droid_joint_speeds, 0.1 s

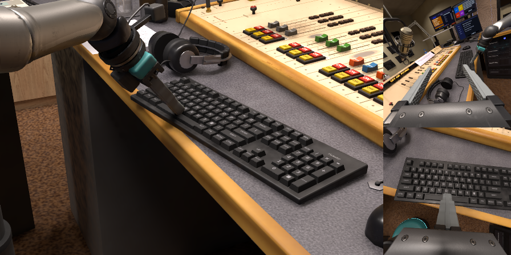R joints -21 75 1 135 -139 54 41, 371 -272 31, 61 12 -78, 18 -98 0, 0. L joints -7 50 10 141 99 -43 131, 341 84 234, 48 -87 -11, -85 -44 -29, 80. Torso joints 351. Camera 43 -1036 390, 38 82 -43, 90 -43 -1

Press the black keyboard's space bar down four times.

[0.02, 0.14, 0.18, 0.09, 0.22, 0.10, 0.04, 1.00, -0.02, 0.00, 0.02, 0.01, 0.01, 0.00, 0.00, 0.00, 0.000]
